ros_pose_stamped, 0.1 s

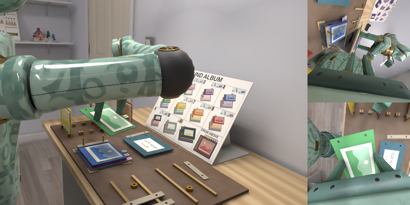R 421 -13 153, -11 28 -95, 94 35 -1, 83. L 450 110 186, -37 -90 -24, 14 -31 94, 22. Camera 111 -741 401, 53 81 -25, 84 -54 5
right_pose: {position: {x: 0.4208, y: -0.0131, z: 0.1527}, orientation: {x: -0.566, y: -0.811, z: -0.082, w: 0.127}}
right_gripper: {position: 0.0829}
left_pose: {position: {x: 0.4497, y: 0.1097, z: 0.1857}, orientation: {x: 0.787, y: -0.054, z: -0.194, w: 0.584}}
left_gripper: {position: 0.0223}

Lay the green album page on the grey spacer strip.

right_pose: {position: {x: 0.4131, y: -0.0166, z: 0.1295}, orientation: {x: -0.615, y: -0.782, z: -0.055, w: 0.082}}
right_gripper: {position: 0.0729}
left_pose: {position: {x: 0.4455, y: 0.1598, z: 0.1952}, orientation: {x: 0.787, y: -0.040, z: -0.185, w: 0.587}}
